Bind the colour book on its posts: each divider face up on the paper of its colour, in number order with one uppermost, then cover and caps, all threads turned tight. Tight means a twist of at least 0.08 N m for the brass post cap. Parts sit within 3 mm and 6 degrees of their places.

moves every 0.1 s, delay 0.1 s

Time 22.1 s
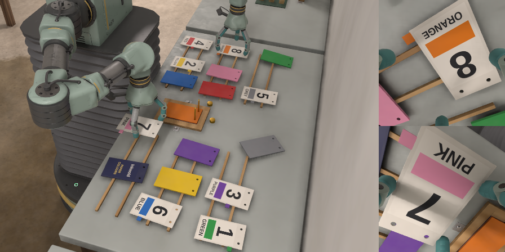C543 R469717486500600500530500595095t500438646i545527647m455527647e422656434 L550727612500600499529501596111t500564646i554468647m445468647e519669676

hold
L499499501
hold
Lt500507500i504498499m505503499
hold
Li503499500m504502500
hold
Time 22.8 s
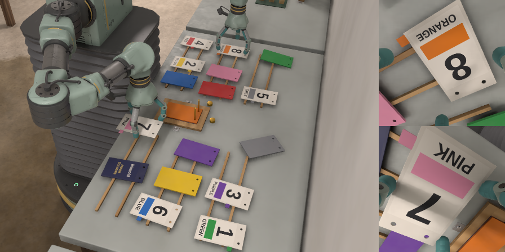C543 R469717486501600500530500595095t500438646i545527647m455527647e422656434 L550727613500600499528501596114t500569647i557467646m449470646e519669676

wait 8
L499499500
hold
hold
L499509499501497500500t500501500
L498518499501494500500
L498524499501494500500
L499523500500496500500t500501500
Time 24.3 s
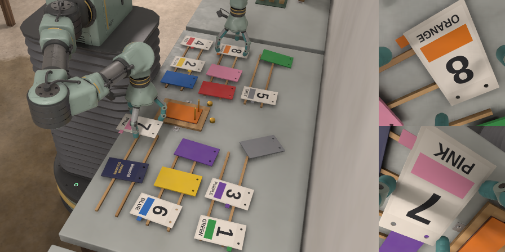C543 R469717486501600500530500595095t500438646i545527647m455527647e422656434 L550732612500600500524500597115t500572646i558466647m450471647e519671675

L499517501
L500510502
L500504502
hold
hold
